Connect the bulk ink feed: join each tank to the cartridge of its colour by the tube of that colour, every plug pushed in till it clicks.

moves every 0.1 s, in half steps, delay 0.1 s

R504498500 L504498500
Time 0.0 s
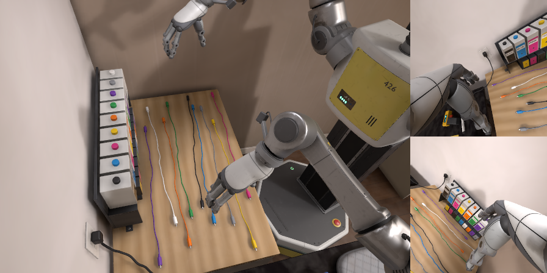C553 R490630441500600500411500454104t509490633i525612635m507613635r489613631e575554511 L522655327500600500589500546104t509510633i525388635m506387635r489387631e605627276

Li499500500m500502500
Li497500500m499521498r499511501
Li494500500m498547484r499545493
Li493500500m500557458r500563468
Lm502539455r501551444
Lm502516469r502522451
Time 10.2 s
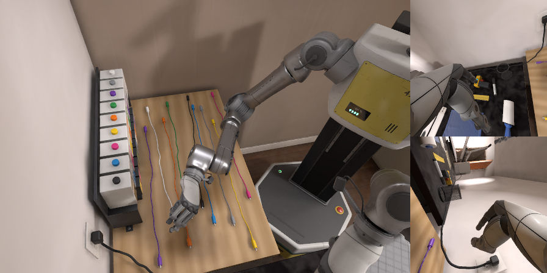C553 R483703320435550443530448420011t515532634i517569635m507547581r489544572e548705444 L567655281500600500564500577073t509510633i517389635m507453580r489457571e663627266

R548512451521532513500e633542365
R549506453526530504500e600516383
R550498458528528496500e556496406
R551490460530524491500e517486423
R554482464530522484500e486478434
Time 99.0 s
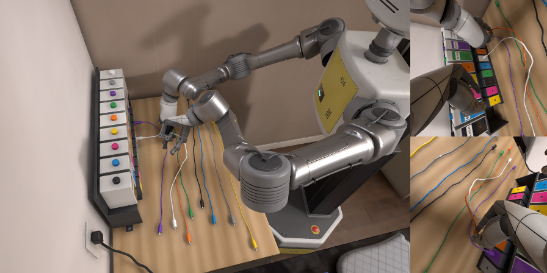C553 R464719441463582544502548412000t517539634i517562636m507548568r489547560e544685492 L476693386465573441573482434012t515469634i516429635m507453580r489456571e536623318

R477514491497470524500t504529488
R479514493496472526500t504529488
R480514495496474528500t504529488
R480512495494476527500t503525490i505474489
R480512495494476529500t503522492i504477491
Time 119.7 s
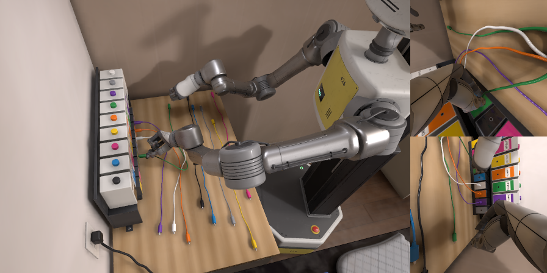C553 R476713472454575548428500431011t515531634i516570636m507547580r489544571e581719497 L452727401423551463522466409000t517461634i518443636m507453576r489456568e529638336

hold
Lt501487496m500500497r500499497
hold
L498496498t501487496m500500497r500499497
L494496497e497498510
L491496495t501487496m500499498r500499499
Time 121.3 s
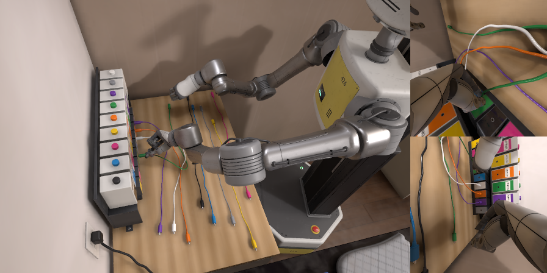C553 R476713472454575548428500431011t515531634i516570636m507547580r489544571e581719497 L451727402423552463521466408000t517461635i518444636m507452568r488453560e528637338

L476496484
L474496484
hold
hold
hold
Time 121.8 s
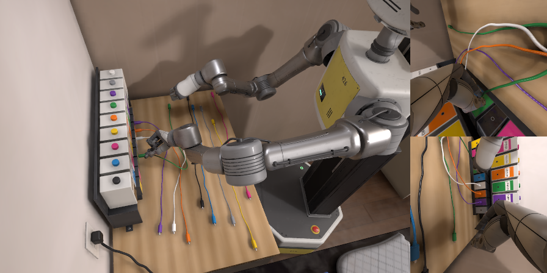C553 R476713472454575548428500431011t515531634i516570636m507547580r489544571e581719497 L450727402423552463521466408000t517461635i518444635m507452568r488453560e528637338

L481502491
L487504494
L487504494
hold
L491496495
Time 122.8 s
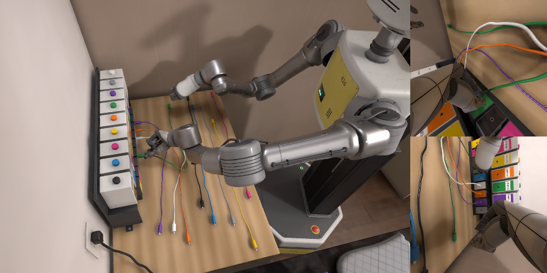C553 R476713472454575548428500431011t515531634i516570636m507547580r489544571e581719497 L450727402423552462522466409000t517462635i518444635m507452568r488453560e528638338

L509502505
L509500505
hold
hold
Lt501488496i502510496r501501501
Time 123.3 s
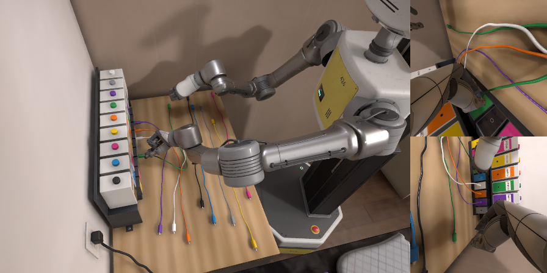C553 R476713472454575548428500431011t515531634i516570636m507547580r489544571e581720497 L450728402423551462522466409000t516462635i518444635m507452568r488453560e528638338

L506500503t500495498i500501499m500501504r501502504
Lt499503499i499490500m500501509r501504508
L507498505t499507500i498486500m500501510r500502507
L517492508t499507500r500501506
L527486512r500500504
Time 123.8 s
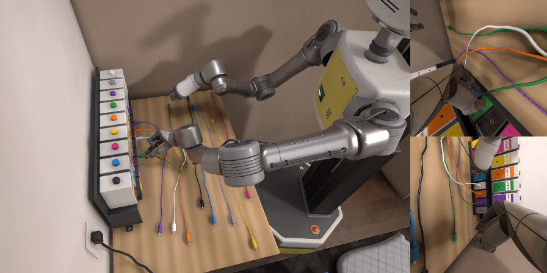C553 R476713472454575548428500431011t515531634i516570636m507547580r489544571e581720497 L451728403423551463522466409007t516467634i517433635m507453578r489456568e528638338

L542480518502494502500t500501500m499500502
L554474520504488503500e496480512
L563472511506478503500
L565472497508468503500
L561480480510464503500
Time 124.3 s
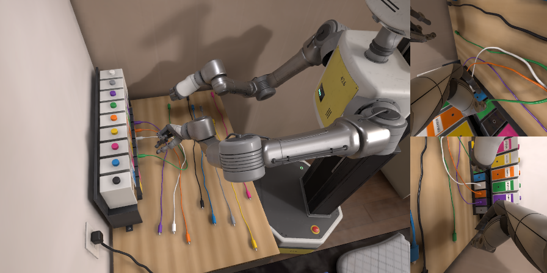C553 R476713472454575548428500431011t515531634i516570636m507547580r489544571e581719497 L463722406426551456532469410011t515469634i516430635m506453581r490457571e528634339

L553484469512462504500
L546488460512462504500e502508488
L542488458512462504500e501506490
L538488459510462503500
L536490459510462503500
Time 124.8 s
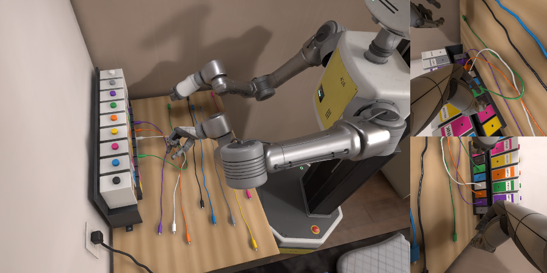C553 R476713472454575548428500431011t515531634i516570636m507547580r489544571e581720497 L476719397442555441560480422011t515469634i516430635m506453581r490457571e529635335

L533492456510462503500
L531492454512462504500
L533492456510462503500
L533494456509462505500e503510490
L533494456509462505500e506514485
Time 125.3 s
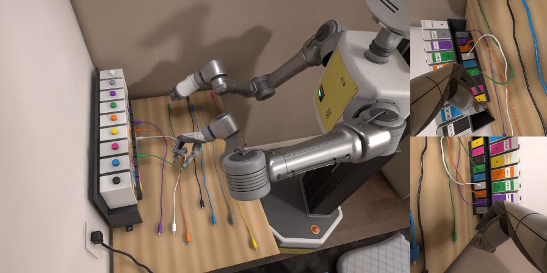C553 R476713472454575548428500431011t515531634i516570636m507547580r489544571e581720497 L485717385462560430582488444011t515469634i516430635m506453581r490457571e531638330

L531494456510462503500e507514483
L533494454510462503500
L533498452510462503500
L533498452512462504500
L535502451512464504500
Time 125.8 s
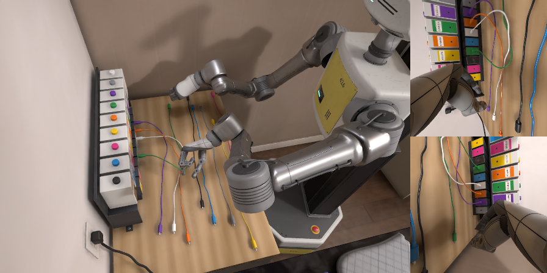C553 R476713472454575548428500431011t515531634i516570636m507547580r489544571e580721497 L493717375481566427595495470011t515469634i516430635m506453581r490457571e533642324

L538508447510464503500i501500500
L538512445510464503500e519516468
L538516447510464503500e516508474
L535518451508468503500i499500500e511492477
L525514467e506494489
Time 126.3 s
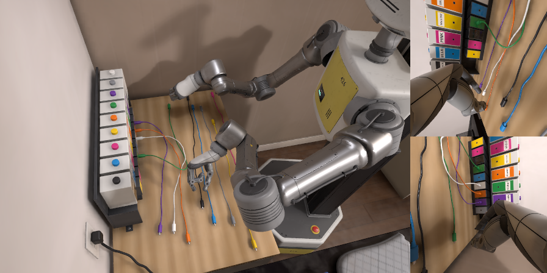C553 R476713472454575548428500431011t515531634i516570636m507547580r489544571e581719497 L504720360503573432600500504011t515469634i517430635m506453581r490457571e538645316

L510502487502492500500e500492498
L502498500500498500500
hold
L502502502496500499500
L501526504486498498500e478504543
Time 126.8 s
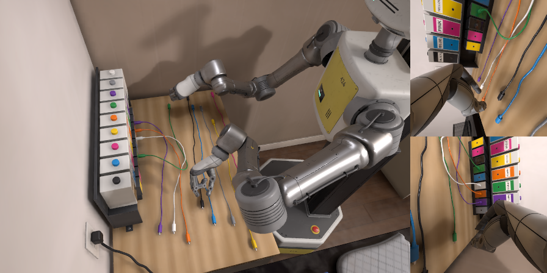C553 R476713472454575548428500431011t515531634i516570636m507547580r489544571e581720497 L506721357507574433599500510011t515469634i517430635m506453581r490457571e538644314

L501552506474498496500e460504583
L499566508466498497500e454510609
L499564506466496497500e462518610
L501554504476496499500e479526578
L502540502
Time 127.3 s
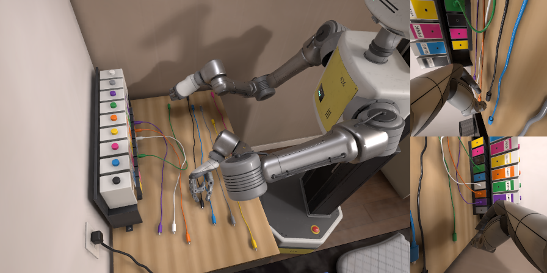C553 R476713472454575548428500431011t515531634i516570636m507547580r489544571e581720497 L506735358511556418599500513011t515469634i517430635m506453581r490457571e530646333

L504524499
hold
hold
hold
L500500500t500498500i500502500
Lt501495500i501505500
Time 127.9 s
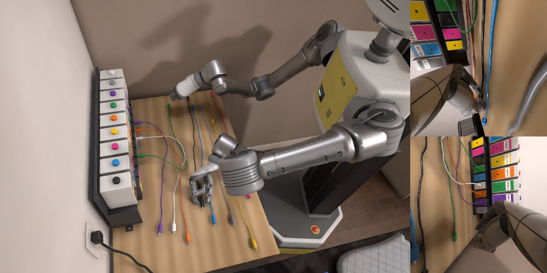C553 R476713472454575548428500431011t515531634i516570636m507547580r489544571e581720497 L506739357511554417599500513011t515469634i516430635m506453581r490457571e530650338

Lt501494500
L502502500t501494500i501506500
Lt501494500i501507500
Lt501493499i501508499
Lt501492499i501509499
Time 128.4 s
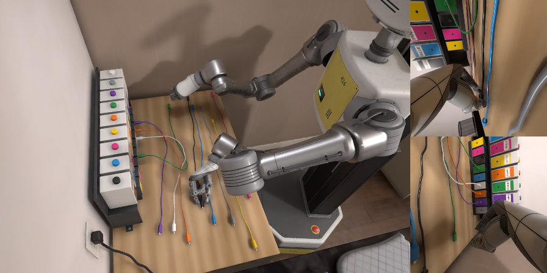C553 R476713472454575548428500431011t515531634i516570636m507547580r489544571e581720497 L506739358511554417599501513006t516465635i517433637m506453581r490457571e529650338

L502500500t501491499i501509499
L500488500t501490497i501509497m500500499
L498474502500502500500t502480493i503519492m500500497r500500497
L495452505498508498500t503473488i505526487m501500496
L495436509497516495500t502481493i503518493r500500497e494446497
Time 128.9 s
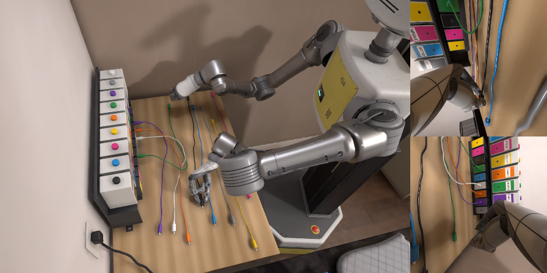C553 R476713472454575548428500431011t515531634i516570636m507547580r489544571e581720497 L505736358510554417599500512000t516462635i517438636m506453579r490457569e529649337

L494426511497526495500t501485495i502514495m500500497r500500497e495430495
Re499500496 L492424513495534493500t501485495m500500497r500500497
L489432521493536491500t502484495i503516494m500500497r500500497
L484440530493536491500t501485495i502515495m500500497r500499497
L482458538495536491500t502484495i503516494m500500497r500499497
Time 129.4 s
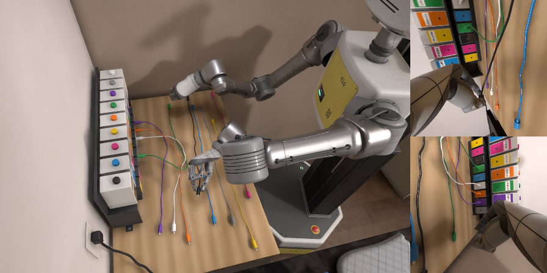C553 R476713472454575548428500431011t515531634i516570636m507547580r489544571e581720496 L502718362491550414599494486001t516462635i517438636m507453574r490456565e529632336

L477470545495536493500t502484495m500500497r500499497
L477482549495536493500t502481493i504519492m500500497
L477492551493536491500t502478492i503521491m500500497r499499498
L476498553495538491500t502475491i503524490m500499498r499498499
L478504551495538491500t503473489i505526488m500499498
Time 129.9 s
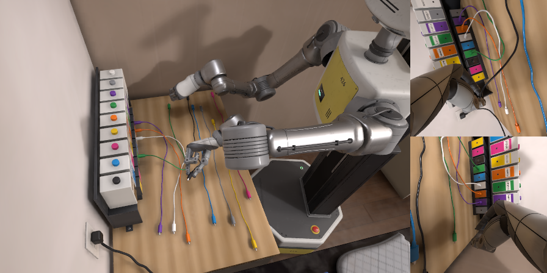C553 R476713472454575548428500431011t515531634i516570636m507547580r489544571e581720496 L495713374468547418589485456001t516462635i517438636m507452569r489455561e528623340

L477506547495538491500t504470487i506529486e499500504
L475508547495538491500t503470487e501514492
L473510545497538492500t503471487e504528472
L470512542497538493500t503471487e504526474
L464514539497538493500t503471488
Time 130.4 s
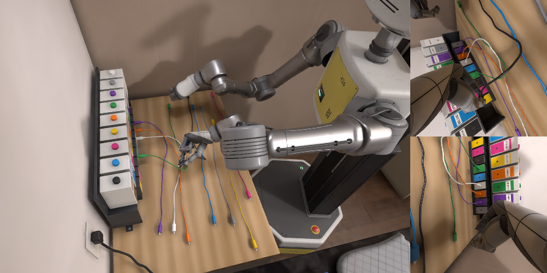C553 R476713472454575548428500431011t515531634i516570636m507547580r489544571e581720496 L487715387446547431568476431000t517461634i517438636m507452568r489453560e528624340

L460516537495538491500t503471488
L453520530495536491500t503471488e503516476
Re498498500 L447522519497538492500t503471487e507528465
L439528501497538492500t503471488
L435530487497536492500t503471488
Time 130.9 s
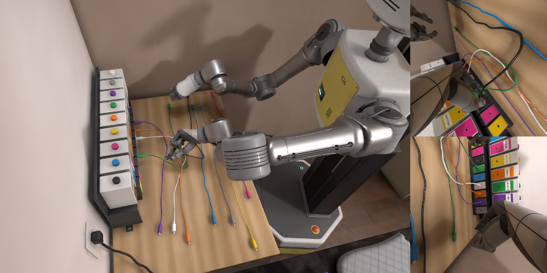C553 R476713472454575548428500431011t515531634i516570636m507547580r489544571e581719496 L475720396429549449541469414001t517462634i517438636m507452568r489453560e529628336

L428528480497530493500t503471488
L429526476499522496500t503471488
L434518478501514496500t503471488e501520492
L446510484t503471488
L469502492t503471488
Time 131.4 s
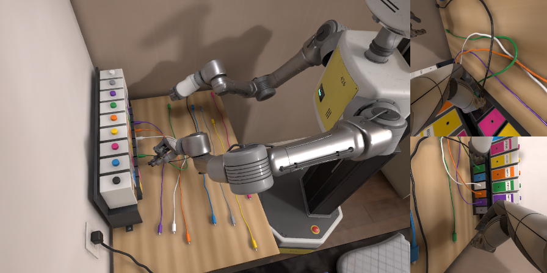C553 R476713472454575548428500431011t515531634i516570636m507547580r489544571e581720497 L457727392423551463521465409001t517462634i517438636m507452568r489453560e530632330

Lt503471488
Lt502478492i504522491
Lt501486496i503514495r500500499
Lt501486496
L494496497500498502500t501485496
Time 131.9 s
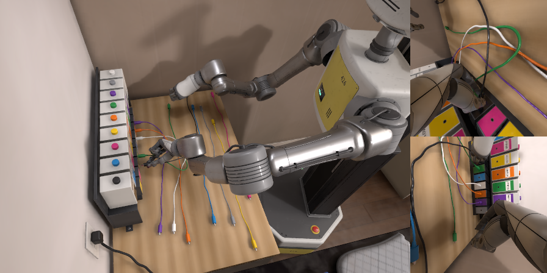C553 R476713472454575548428500431011t515531634i516570636m507547580r489544571e581719496 L454727391423552463521466408001t516462635i518438636m507452568r489453560e530633330

L486496496t501485495
L484496496t501485495
L488496496t501485495
L491496495t502485495r500500501
L489496494t502482494i502518493
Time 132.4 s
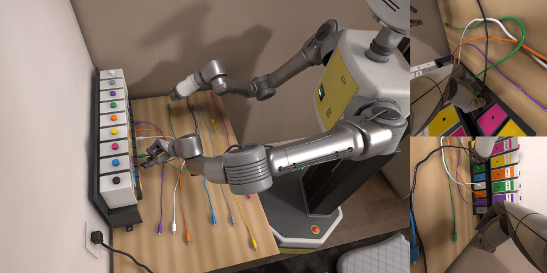C553 R476713472454575548428500431011t515531634i516570636m507547580r489544571e581719496 L451727390423551462522466409001t516462635i519438636m507452568r489453560e530633331

Lt502480493i502520492
L493498495t503477491i503523490
Lt503475490i504526488
Lt503472489i505528487
Lt504471488i506529486
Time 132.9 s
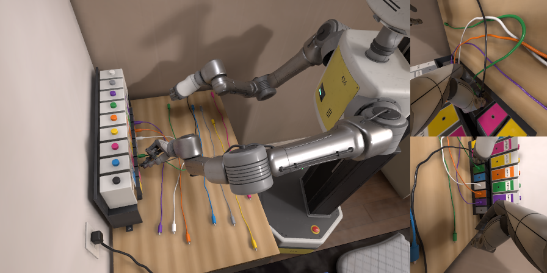C553 R476713472454575548428500431011t515531634i516570636m507547580r489544571e581719497 L451727390423551463521466409000t517461634i517438636m507452567r489453560e530634331

L493496495t505466484i507535482
L489496492t505465483i507536480
L485496490t505464483
L485496490t505465483
L483494490t505465483
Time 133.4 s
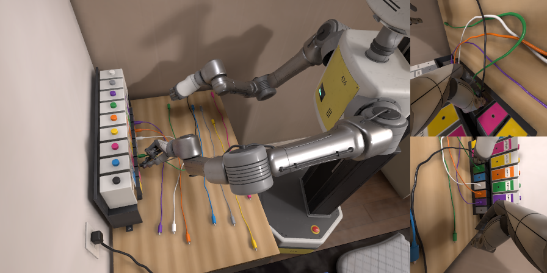C553 R476713472454575548428500431011t515531634i516570636m507547580r489544571e581719496 L450727390423551463521466408000t517461634i517438636m507452567r489453560e530634330

L482494487t505465483
L482494487t504465483
L486494488t504464482
Lt504464482
Lt504465483
Lt504465483
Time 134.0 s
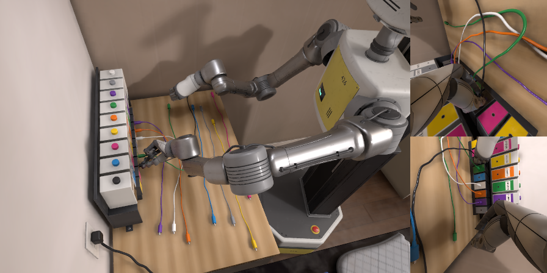C553 R476713472454575548428500431011t515531634i516570636m507547580r489544571e581719496 L449726389423552463521466408000t517460634i517437636m507452567r489453560e530634330

L489496490t504465483
L495496495t504465483
L500498498t504465483
L506500501t504465482
L510500501t504465482
Lt504464482
Lt505464482
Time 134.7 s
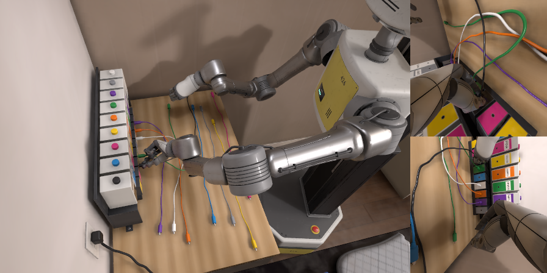C553 R475713472454575548428500431011t515531634i516570636m507547580r489544571e581719496 L450727389423551462522466409000t517460634i517437636m507452567r489453560e530634330

Lt505464482
Lt505464482
R513498508500504500500 Lt502479492i504522491
R533498521500510500500 Lt500498499i500502499
R553498536500516500500 L506496501t500501500i500499500
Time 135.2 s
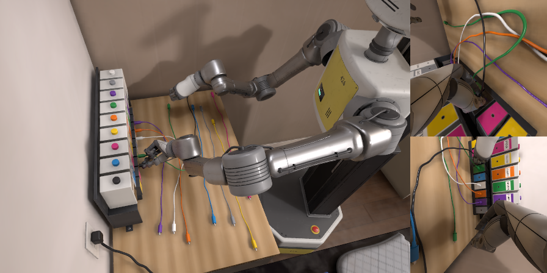C553 R476713472455575549427500432011t515531634i516570636m507547580r489544571e582720497 L450727389422551462522466409000t517461634i517437636m507452567r489453560e530634330

R568496546500522500500
R577498553500528500500 L509494505t500501500i500501500
R583500556502532500500 L519490509i500500499
R585504559502534500500 L534484515502498500500t499504499i499497499
R585506559502536500500 L550478519502494500500t499507499i499493499m500501505r500502505e499478508
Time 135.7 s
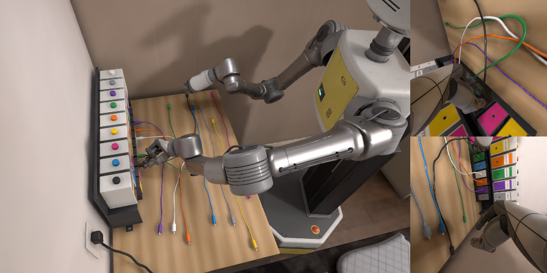C553 R493713484465575556415499447011t515531634i516570636m507547580r489544571e594725498 L452726390423551462522466409003t516463634i517435636m507452567r489453560e530633330

R583512556500536498500e551524495 L562474517504486503500t499506500i499495500r500501506e499474508
R579522554500532498500e559518496 L572474504508476503500i500498500m500501508r500501506e500478502
R570528548502528498500 L573474486510466503500m500500505r501501505
R561536541502524500500 L569482471512462504500m499499504r501502504
R542528530502516500500 L560486462512462504500t500499500m499500502r500501503
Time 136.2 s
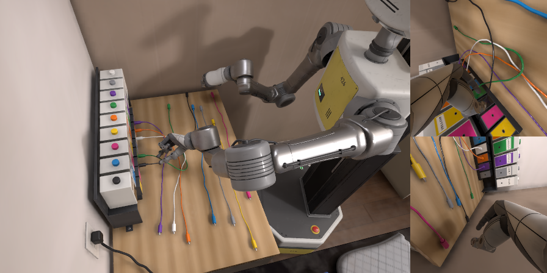C553 R514717499482575564404500473011t515531634i516570636m507547580r489544571e610731497 L467720392428552454536471411012t515470634i516429635m507453576r489455568e531628329

R520514515 L555492457510462503500m500500502
R505502505 L549492456510462503500m500500502r500500501e506510485
Re494500499 L545492456512460504500m500500502e504510488
L545492456512460504500m500500502e506512487
L543492456509462505500e506516487
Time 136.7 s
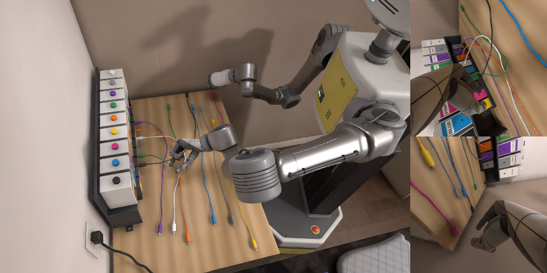C553 R520721503486574566402500480011t515531634i516570636m507547580r489544571e616733497 L481718381445556438564481426011t515469634i516429635m507453579r489457571e533630324

L543496454510462503500e507514481
L541494453512462504500e509512479
L541496453512462504500
L541496455510462503500
L543498456510462503500
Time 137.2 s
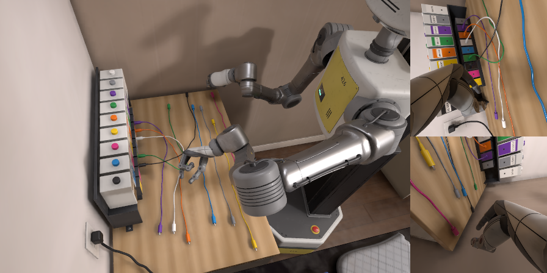C553 R520721503486574566402500480011t515531634i516570636m507547580r489544571e616732497 L491717370463561430584490447011t515469634i516429635m507453580r489457571e536633318

L543498452510462503500
L544500450510462503500e514514476
L544502448510462503500e516512474
L546506448512462504500e521516469
R502498500 L550510445512462504500e525520463
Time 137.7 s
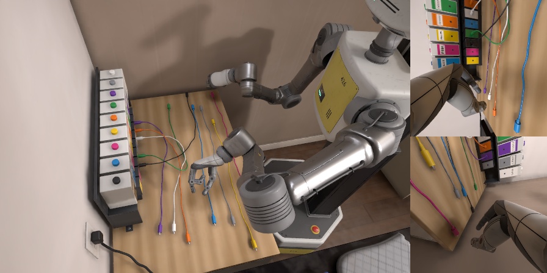C553 R520721503486574566402500480011t515531634i516570636m507547580r489544571e616732497 L504717356487568428598497479011t515469634i516429635m507453580r489457571e540636311

L550514445510464503500e525518465
L548518446508468503500
L538514457506474503500
L521508477
hold
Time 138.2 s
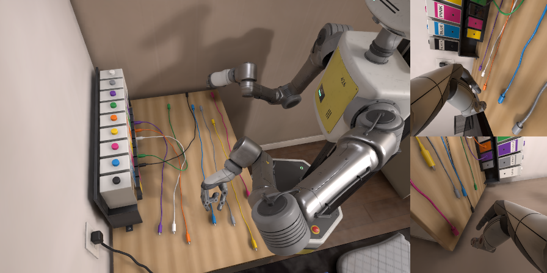C553 R520721502486574566402500480011t515531634i516570636m507547580r489544571e616732497 L517721343505574433600500509011t515469634i516429635m507453580r489457571e547641301

L500498502500500500500
hold
hold
L502526502486498498500
L499554504472494496500e461552561
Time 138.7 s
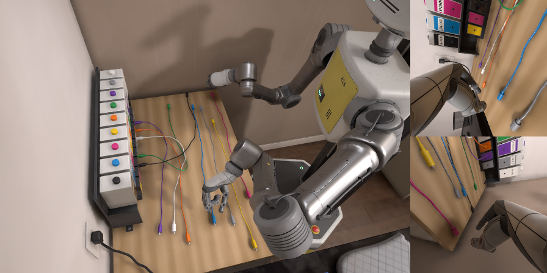C553 R520721503486574566402500480011t515531634i516570636m507547580r489544571e616732497 L517722342507575434599500510011t515469634i516429635m507453580r489457571e547641300

L499570506464494495500e447552589
L497564506464494495500e446532597
L499554504476496497500e458518581
L502540502490498499500e479516548
L502522498
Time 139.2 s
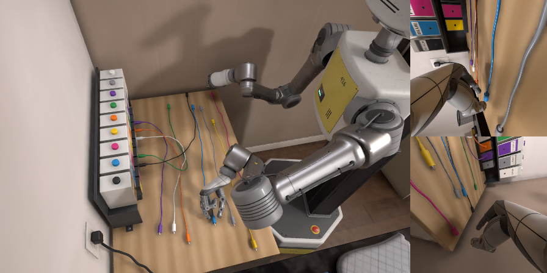C553 R519721503486574566402500480011t515531634i516570636m507547580r489544571e616732497 L517736342513555417599500515011t515469634i516429635m507453580r489457571e536651319

hold
hold
hold
L502500500t500497500i500503500
Lt501496500i501505500
L502502500t501496500
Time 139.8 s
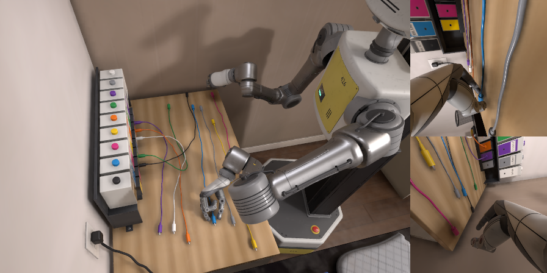C553 R520721503486574566402500480011t515531634i516570636m507547580r489544571e616732497 L517739342513554417599500515010t515468634i516430635m507453580r489457571e536652321

L502502500500500500500t501496500i501506500
Lt501495500i501507500
Li501508499
Lt501494500i501510499
L502500498t501493500i501510499
